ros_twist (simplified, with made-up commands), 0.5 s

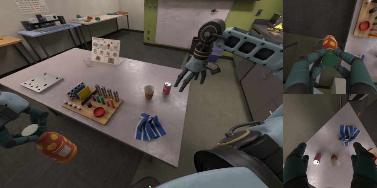R 374 -414 1115, 0 0 -100, 0 100 0, 112, tips 19 -66 131, 19 66 131, -19 66 131, -19 -66 131. L 376 187 1147, -1 0 -100, 74 -67 -1, 16, tips 19 16 130, 19 -16 130, -19 -13 130, -19 12 130. Base. Camera 127 -36 1425, 64 -31 -71, -43 -90 0

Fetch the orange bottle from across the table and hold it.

right_twist: {linear: {x: 0.000, y: 0.000, z: 0.000}, angular: {x: 0.00, y: 0.00, z: 0.00}}
right_gripper: {position: 0.112}
right_thumb: {thumb_x: 0.000, thumb_y: 0.000, thumb_z: 0.000}
right_index: {index_x: 0.000, index_y: 0.000, index_z: 0.000}
right_middle: {middle_x: 0.000, middle_y: 0.000, middle_z: 0.000}
right_ring: {ring_x: 0.000, ring_y: 0.000, ring_z: 0.000}
left_twist: {linear: {x: 0.000, y: 0.000, z: 0.000}, angular: {x: 0.00, y: 0.00, z: 0.00}}
left_gripper: {position: 0.000}
left_thumb: {thumb_x: 0.000, thumb_y: 0.000, thumb_z: 0.000}
left_index: {index_x: 0.000, index_y: 0.000, index_z: 0.000}
left_middle: {middle_x: 0.000, middle_y: 0.000, middle_z: 0.000}
left_ring: {ring_x: 0.000, ring_y: 0.000, ring_z: 0.000}
cmd_vel: {linear: {x: 0.024, y: 0.032}, angular: {z: -0.026}}
